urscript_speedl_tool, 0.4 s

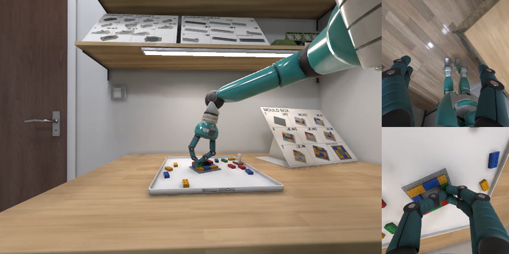R 33 124 480, -24 97 1, -96 -24 -14, 0, tips 0 -6 141, 12 9 142, -12 9 143. L -377 -56 59, 0 100 0, 70 0 72, 126, tips 0 75 145, 12 -74 147, -12 -74 147. Base. Head -46 0. Camera 163, 0 0 100, 100 0 0

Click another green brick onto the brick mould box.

speedl(in_tool([-0.008, 0.021, -0.083, 0.12, 0.13, 0.02]), a=5) # right
rq_move(223) # right
set_thumb([0.000, -0.033, 0.014]) # right
set_index([0.000, 0.021, 0.011]) # right
set_middle([0.000, 0.023, 0.010]) # right
speedl(in_tool([0.000, 0.000, 0.000, 0.00, 0.00, 0.00]), a=5) # left
rq_move(0) # left
set_thumb([0.000, 0.000, 0.000]) # left
set_index([0.000, 0.000, 0.000]) # left
set_middle([0.000, 0.000, 0.000]) # left
set_base([0.001, 0.000, -0.003])
set_head([0.00, 0.00])
